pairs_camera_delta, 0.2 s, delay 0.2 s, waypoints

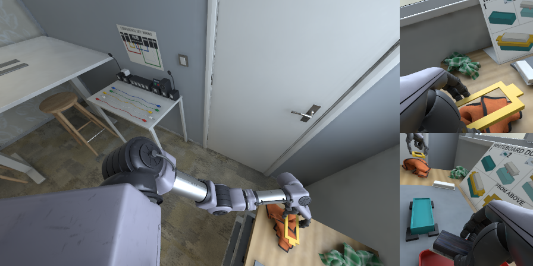R 233 862 328, -9 29 95, 93 -32 19, 28, tips 15 25 124, 22 67 125, 5 68 125, -11 41 61, -27 38 55. L 441 418 638, -14 83 55, -91 -33 26, 52, tips 15 -14 124, 24 -81 125, 5 -81 125, -12 -43 56, -28 -40 50. Base. Camera 870, 0 -61 -79

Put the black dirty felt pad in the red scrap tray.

R: position x=-2 y=+25 z=-17 rotation rx=+0.0 ry=-5.5 rz=-7.1 grip=-3 thumb thumb_x=+1 thumb_y=+2 thumb_z=+0 index index_x=+0 index_y=-3 index_z=-1 middle middle_x=+0 middle_y=-1 middle_z=+0 ring ring_x=+0 ring_y=+0 ring_z=-1 little little_x=+0 little_y=+0 little_z=+0 | L: position x=+0 y=+0 z=+0 rotation rx=+0.1 ry=-0.1 rz=+0.0 grip=-15 thumb thumb_x=+5 thumb_y=-46 thumb_z=-16 index index_x=-2 index_y=+25 index_z=-6 middle middle_x=+0 middle_y=+24 middle_z=-8 ring ring_x=+0 ring_y=+0 ring_z=+0 little little_x=+0 little_y=+0 little_z=+0 | base forward=+0 left=+0 turn_left=+0.0
